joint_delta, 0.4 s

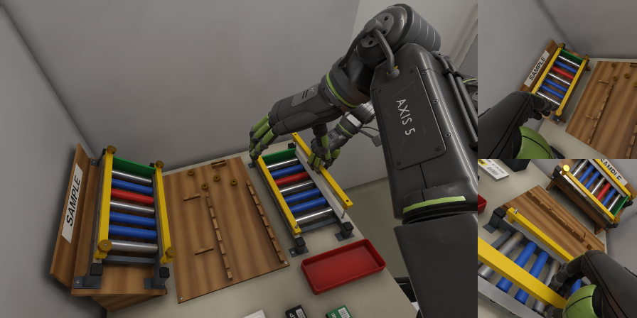R joints 58 74 -72 135 53 -53 32, 384 -205 134, 6 0 -100, 82 57 5, 13, tips 15 31 124, 24 59 125, 6 59 125, -10 43 56, -22 42 51. L joints 124 32 -82 101 89 -97 69, 455 89 459, 0 0 -100, -100 0 0, 96, tips 15 12 123, 21 -106 124, 4 -106 125, -13 -107 122, -28 -104 102. Torso joints 465. Base. Camera 419 442 782, 26 -67 -70, -95 -30 -6

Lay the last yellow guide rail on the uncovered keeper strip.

R496511499503502507495487t502517494i498491497m500493496r500500500l501499500 B500500500
